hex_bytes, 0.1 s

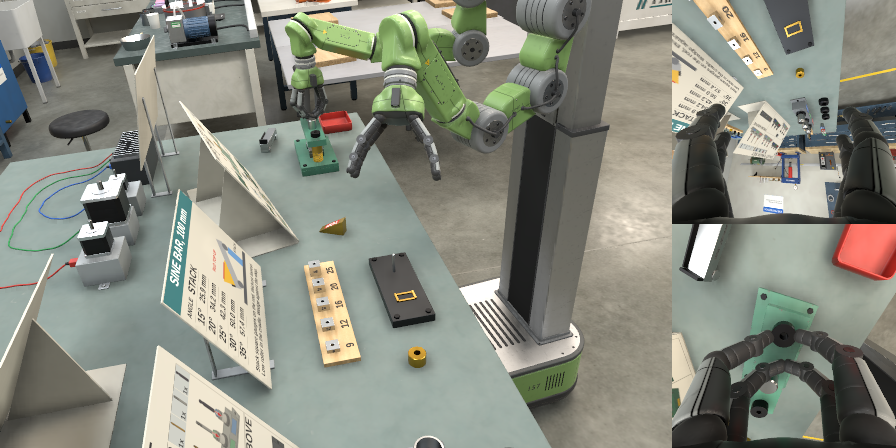R -127 611 1591, 0 100 0, 88 0 47, 20, tips 18 -18 146, 18 18 146, -18 5 141, -18 -4 141. L 66 452 875, -14 77 -63, 98 0 -22, 126, tips 18 74 147, 18 -74 147, -18 -74 147, -18 74 147. Base. Camera 737, -5 54 84, 100 8 0

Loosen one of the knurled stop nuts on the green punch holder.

8058328008037FD522F60800800800800800800800800800800800800800800800800800800000800800800800800800800800800800800800800800800
